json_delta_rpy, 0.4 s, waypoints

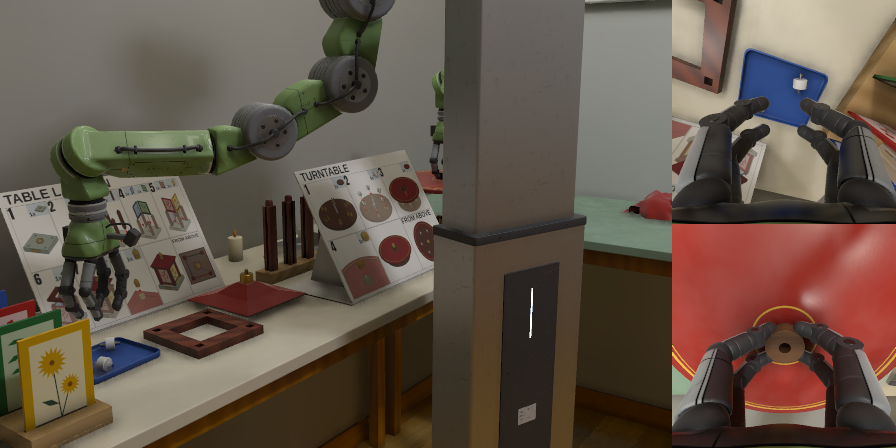R 535 -408 167, 0 -1 -100, -36 93 -1, 17, tips 19 -15 145, 18 18 145, -18 20 145, -18 -18 145. L 139 684 105, 0 -1 -100, -63 78 -1, 34, tips 18 25 146, 18 -25 147, -18 -25 147, -18 25 147. Base. Camera -1083 983 514, 83 -52 -22, -54 -84 -2

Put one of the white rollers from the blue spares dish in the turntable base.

{"right": {"position": {"x": -0.3, "y": 0.9, "z": 2.8}, "grip": 0.01, "thumb": {"thumb_x": -3.5, "thumb_y": 30.2, "thumb_z": -18.0}, "index": {"index_x": 8.0, "index_y": -43.0, "index_z": -28.0}, "middle": {"middle_x": 7.0, "middle_y": -46.1, "middle_z": -33.0}, "ring": {"ring_x": 8.0, "ring_y": 44.0, "ring_z": -30.0}}, "left": {"position": {"x": -33.2, "y": 22.1, "z": -38.0}, "rotation": {"roll": 0.9, "pitch": 0.4, "yaw": -2.6}, "index": {"index_x": 0.0, "index_y": 0.1, "index_z": 0.0}, "middle": {"middle_x": 0.0, "middle_y": 0.8, "middle_z": 0.1}, "ring": {"ring_x": 0.0, "ring_y": -0.8, "ring_z": 0.1}}, "base": {"forward": 0.0, "left": 0.1, "turn_left": 0.0}}
